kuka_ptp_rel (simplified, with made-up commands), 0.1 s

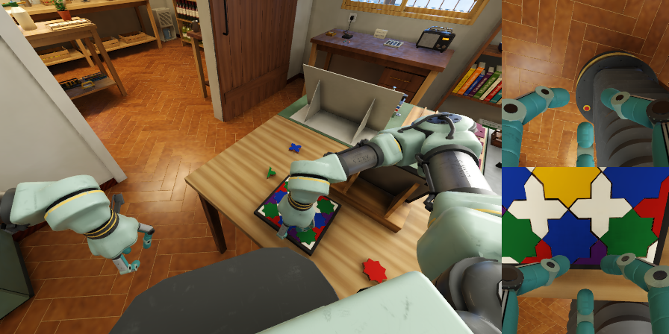R joints 81 52 -104 141 -143 97 60, 317 -212 55, 4 1 -100, -100 -3 -4, 36, tips 0 -26 147, 23 13 146, -22 13 146. L joints 100 46 -119 133 -124 83 3, 358 204 85, 0 0 -100, 49 -87 0, 37, tips 0 26 147, 23 -13 147, -23 -13 147. Torso joints 368. Base. Head -17 47. Camera 101 -24 602, 65 -20 -74, -30 -96 0

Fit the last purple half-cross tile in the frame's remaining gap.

R: PTP_REL {A1 1.19, A2 -3.43, A3 1.56, A4 -2.35, A5 2.53, A6 1.36, A7 0.04}
L: GRIP(36.6)
